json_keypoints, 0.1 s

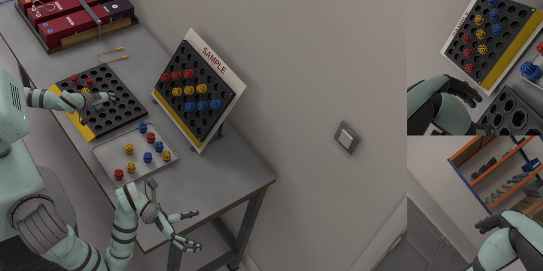R 386 -423 1234, 89 -45 -8, -46 -89 0, 81, tips 13 -10 103, 18 89 104, 3 90 105. L 478 344 908, 42 16 -89, -90 -3 -43, 37, tips 13 -15 105, 20 -64 106, 6 -64 105. Base. Camera -73 -952 2491, 40 49 -78, 85 -52 11
{"right": {"points": [279.9, -368.4, 1243.9, 409.3, -378.2, 1234.1, 363.4, -467.7, 1234.2], "thumb": [12.6, -10.3, 103.3], "index": [17.8, 89.0, 104.3], "middle": [3.4, 89.6, 105.3]}, "left": {"points": [428.0, 325.0, 1015.0, 452.3, 343.4, 895.5, 503.7, 345.3, 919.8], "thumb": [12.9, -14.6, 104.6], "index": [20.3, -63.5, 105.8], "middle": [5.8, -64.4, 105.4]}, "base": [0.0, 0.0, 0.000]}

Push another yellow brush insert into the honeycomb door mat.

{"right": {"points": [280.1, -368.4, 1243.7, 409.5, -378.2, 1233.8, 363.6, -467.7, 1233.9]}, "left": {"points": [434.9, 278.2, 1018.8, 449.3, 289.0, 896.8, 502.6, 288.1, 916.2], "thumb": [13.2, -14.5, 104.7], "index": [20.3, -63.6, 105.8], "middle": [5.7, -64.4, 105.4]}, "base": [0.0, -0.1, 0.000]}
